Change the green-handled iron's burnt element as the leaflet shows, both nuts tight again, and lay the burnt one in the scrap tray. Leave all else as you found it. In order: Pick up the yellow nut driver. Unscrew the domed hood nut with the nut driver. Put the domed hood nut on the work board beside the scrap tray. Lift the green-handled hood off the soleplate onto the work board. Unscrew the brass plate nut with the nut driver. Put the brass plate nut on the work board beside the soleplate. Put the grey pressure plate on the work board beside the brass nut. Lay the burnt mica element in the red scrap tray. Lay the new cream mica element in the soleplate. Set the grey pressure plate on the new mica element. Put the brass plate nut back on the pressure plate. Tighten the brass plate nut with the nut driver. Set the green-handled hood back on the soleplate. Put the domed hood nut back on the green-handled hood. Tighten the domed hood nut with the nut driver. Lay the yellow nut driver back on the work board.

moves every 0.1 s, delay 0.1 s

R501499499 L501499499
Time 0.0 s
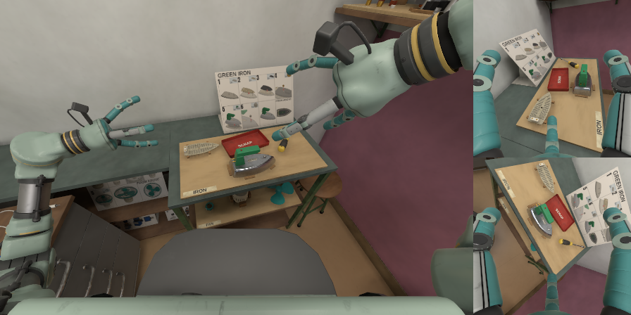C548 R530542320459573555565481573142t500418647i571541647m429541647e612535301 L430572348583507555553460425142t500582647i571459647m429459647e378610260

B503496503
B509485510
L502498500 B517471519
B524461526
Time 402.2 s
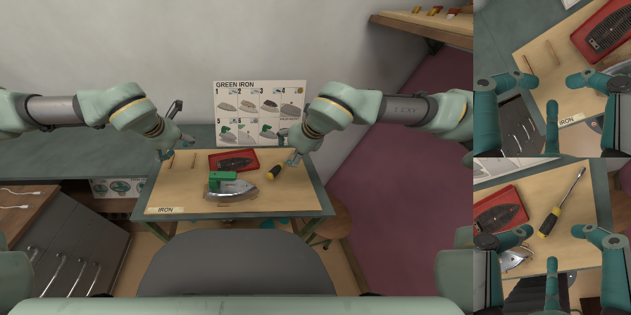C548 R544595342497592540574529439059t500462646i532519646m468519646e613541301 L449591345502588548600497501040t500528632i524486633m476486633e380537298

hold
hold
hold
hold
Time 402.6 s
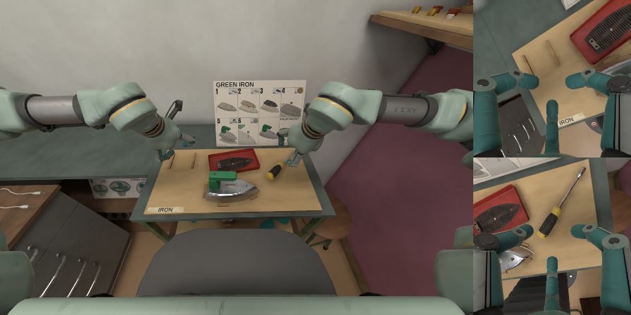C548 R544595342497592540574529439059t500462646i532519646m468519646e613541301 L449591345502588548600497501040t500528632i524486633m476486633e380537298

done
